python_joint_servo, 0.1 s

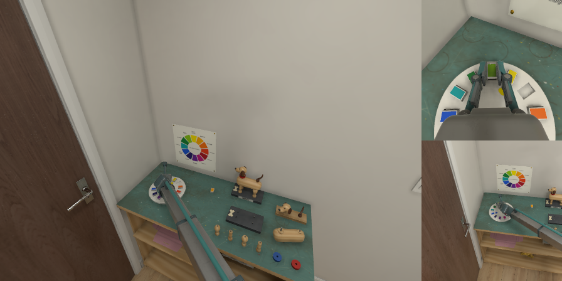R joints -52 78 257 257 140 30 49, 800 847 50, 73 41 -55, 49 -87 0, 19. Torso joints 680. Base. Camera 38 205 894, 79 34 -51, 39 -92 0
arm.servo_j([-0.912, 1.369, 0.257, 0.257, 2.436, 0.530, 0.859])
arm.gripper.move(0.019)
torso.move(0.680)
base.move(0.000, 0.000, 0.000)

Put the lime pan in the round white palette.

arm.servo_j([-0.911, 1.369, 0.256, 0.257, 2.444, 0.526, 0.849])
arm.gripper.move(0.015)
